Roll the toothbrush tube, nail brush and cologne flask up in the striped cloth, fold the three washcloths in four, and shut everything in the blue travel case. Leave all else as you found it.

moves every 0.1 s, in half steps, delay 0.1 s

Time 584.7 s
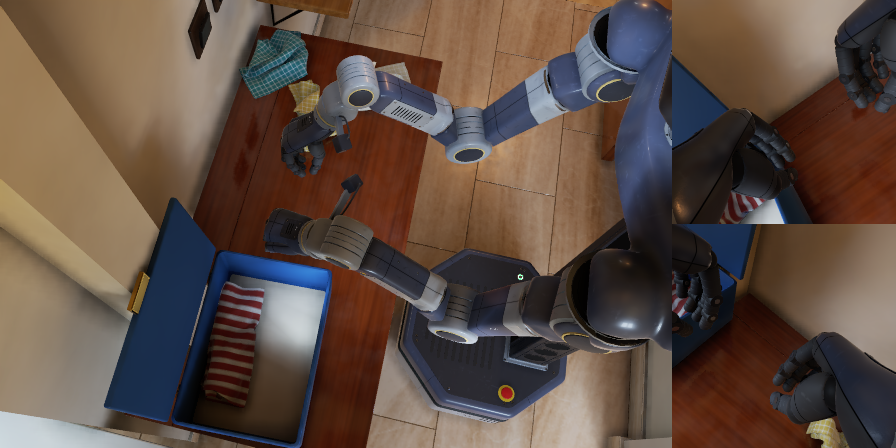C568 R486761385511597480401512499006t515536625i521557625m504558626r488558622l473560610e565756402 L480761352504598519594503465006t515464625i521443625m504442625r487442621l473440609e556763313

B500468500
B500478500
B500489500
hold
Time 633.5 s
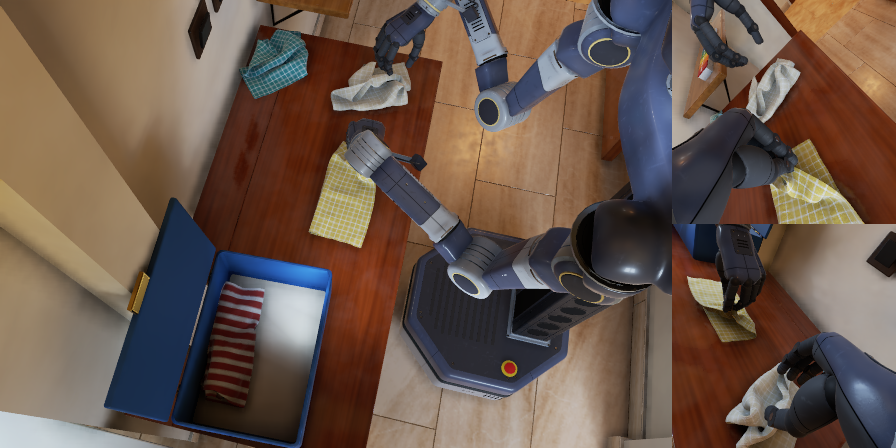C568 R535778458493597476412483455040t515519625i521574625m504574625r488575621l473577609e588767424 L517790407490599502482500402000t514453624i522448626m502453626r488453622l472451609e567766334

L475474506500486496500
L475472506500486496500
L473472505500484496500
L472474505500484496500
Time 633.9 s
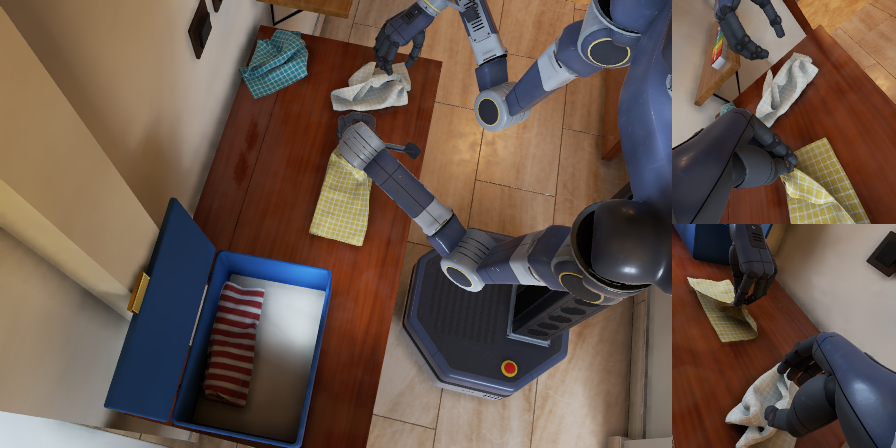C568 R535778458493597476412483455040t515519625i521574625m504574625r488575621l473577609e588767424 L512785409493600500491499400000t514452624i522448626m502453626r488453622l472451609e563763337

L468484503502484496500
L464496501502482495500
L461500500501482494500
L461502500500484496500
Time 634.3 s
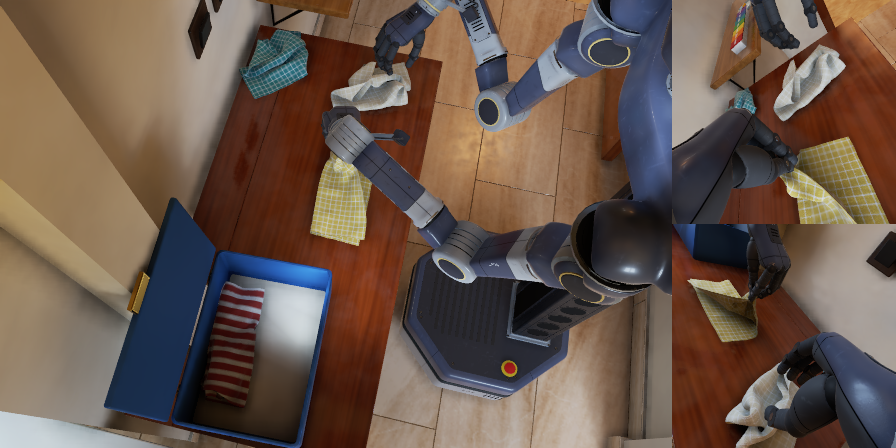C568 R535778458493597476412483455040t515519625i521574625m504574625r488575621l473577609e588767424 L504782410497600500505500400000t514452624i522448626m502453626r488453622l472451609e559760340

L466508498501486498500
L473514497501488498500
L477516498500490500500
L479514497500492500500
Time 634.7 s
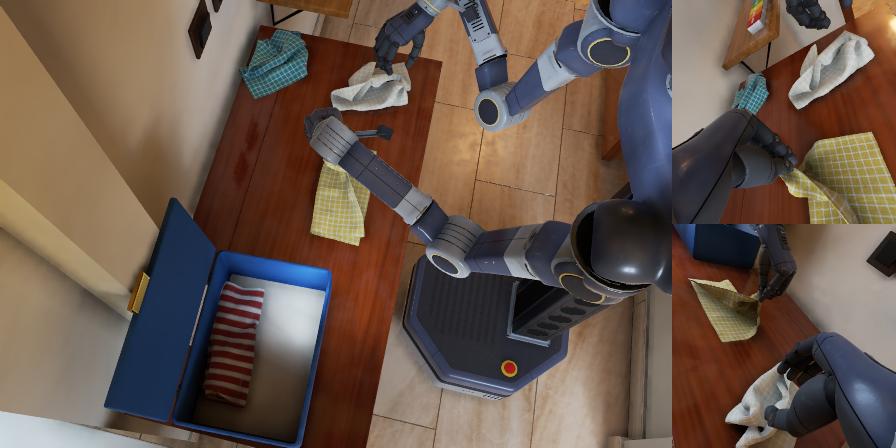C568 R535778458493597476412483455040t515519625i521574625m504574625r488575621l473577609e588767424 L496784410500600500516500401000t514452624i522448626m502453626r488453622l472451609e556758341

L488508497
hold
hold
hold
hold
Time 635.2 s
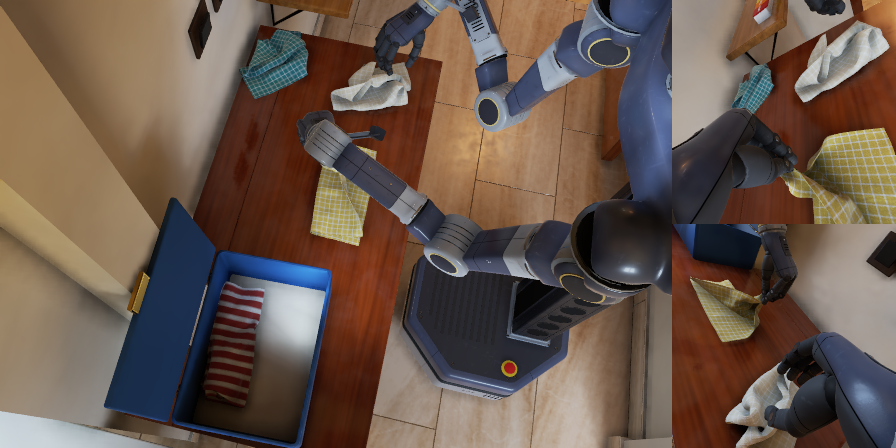C568 R535778458493597476412483455040t515519625i521574625m504574625r488575621l473577609e588767424 L493786410500600500519500402000t514452624i522448626m502453626r488453622l472451609e555757341

L506510505501496503500
L513522510500492504500
L515526511498490505500
L516524509498492505500
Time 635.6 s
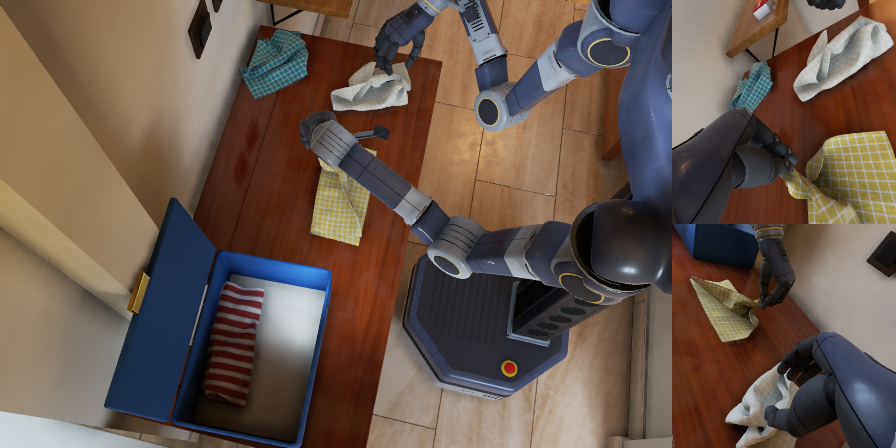C568 R535778458493597476412483455040t515519625i521574625m504574625r488575621l473577609e588767424 L495790412498600499523500403000t514452624i522448626m502453626r488453622l472451609e557758341

L521518507500492504500
L527514503499492506500
L529510504499494506500
L531508505499496506500
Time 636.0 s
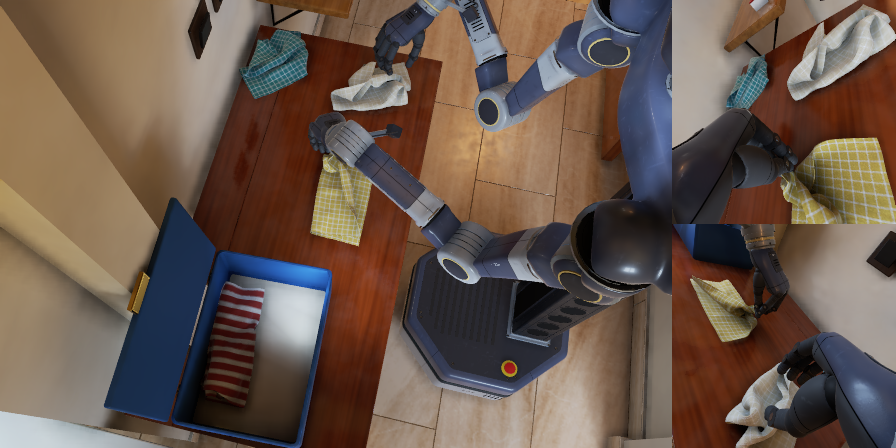C568 R535778458493597476412483455040t515519625i521574625m504574625r488575621l473577609e588767424 L499794413494600498529500404000t514452624i522448626m502453626r488453622l472451609e562762340

L530510502498494505500
L531510503498494505500
L534510502499494508500
L539510502499492508500
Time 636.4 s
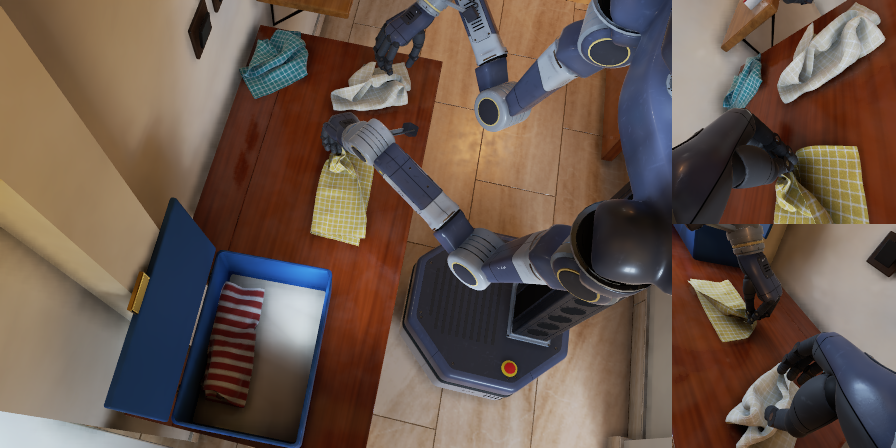C568 R535778458493597476412483455040t515519625i521574625m504574625r488575621l473577609e588767424 L506796415489599496533500406000t514452624i522448626m502453625r488453622l472451609e568765337

L540510503497490507500
L539510502497492507500
L524506500498496505500
L510500498499498502500
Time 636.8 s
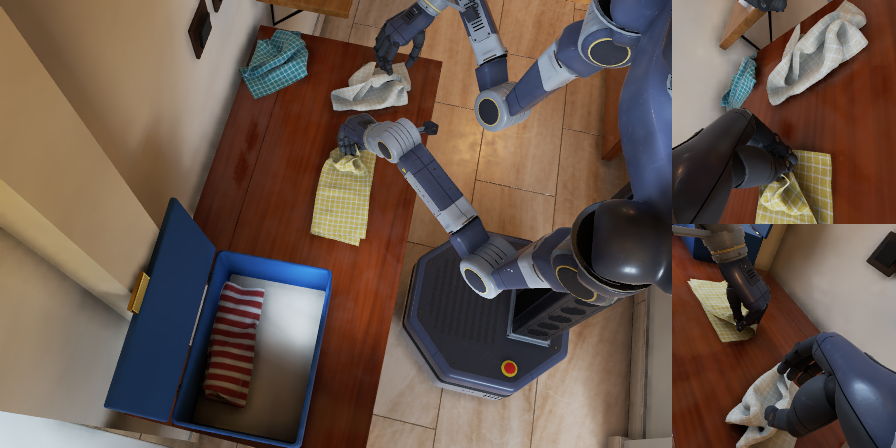C568 R535778458493597476412483455040t515519625i521574625m504574625r488575621l473577609e588767424 L514798415484598493539500408000t514452624i522448626m502453625r488453622l472451609e574767334

L501498498
hold
hold
L510502498500492500500
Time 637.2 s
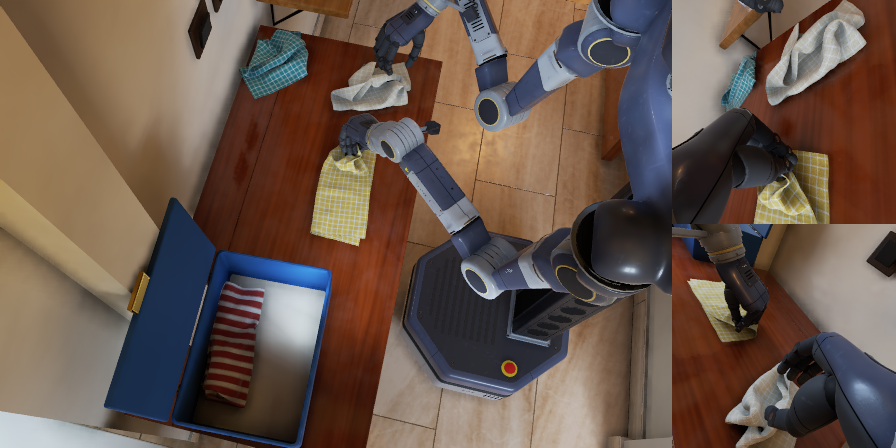C568 R535778458493597476412483455040t515519625i521574625m504574625r488575621l473577609e588767424 L514798415484598493539500408000t514452624i522448626m502453625r488453622l472451609e575768334

L518506499499482502500
L522508501498478504500
L522508501498478504500
L522506501498480504500
